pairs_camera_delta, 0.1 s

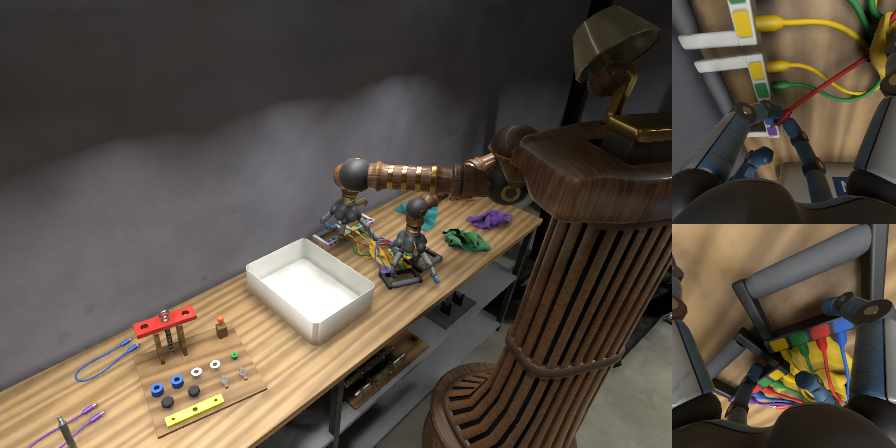R 294 178 1879, -5 84 54, -70 -42 58, 163, tips 0 -148 155, 79 1 178, 0 34 132, -72 6 179. L 23 51 1986, -15 82 55, 98 19 -1, 163, tips 0 148 155, 16 0 179, 0 -34 132, -11 0 177. Base. Camera 1170, 5 -84 -54

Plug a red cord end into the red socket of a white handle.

R: position x=+0 y=+0 z=+0 rotation rx=-0.1 ry=-0.2 rz=+0.0 grip=-1 thumb thumb_x=+0 thumb_y=+0 thumb_z=+0 index index_x=-3 index_y=+0 index_z=+0 middle middle_x=+0 middle_y=+0 middle_z=+0 ring ring_x=+2 ring_y=+1 ring_z=+0 | L: position x=-4 y=-2 z=+1 rotation rx=-0.1 ry=-0.4 rz=+0.2 grip=+1 thumb thumb_x=+0 thumb_y=+0 thumb_z=+0 index index_x=-16 index_y=-1 index_z=-9 middle middle_x=+0 middle_y=+1 middle_z=+0 ring ring_x=+15 ring_y=-1 ring_z=-10 | base forward=+0 left=+0 turn_left=+0.0
